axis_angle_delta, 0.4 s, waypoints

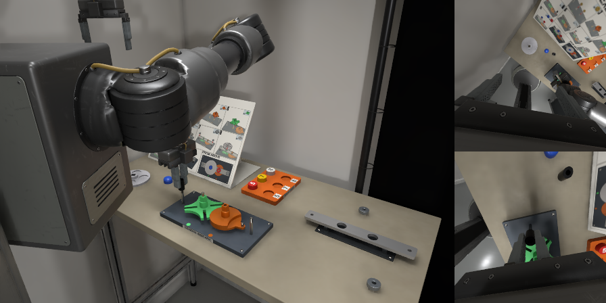R 451 -156 90, 0 0 -100, 89 -46 0, 19. L 539 51 470, 0 0 -100, 0 -100 0, 110. Base. Camera -363 -446 586, 89 16 -42, 17 -99 -2

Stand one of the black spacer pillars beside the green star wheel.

right position: 0.0 -0.1 -3.7; rotation: 1.00 0.09 -0.03 0.2; gripper: 0.0
left position: 0.0 0.0 0.0
base: 0.0 0.0 0.0
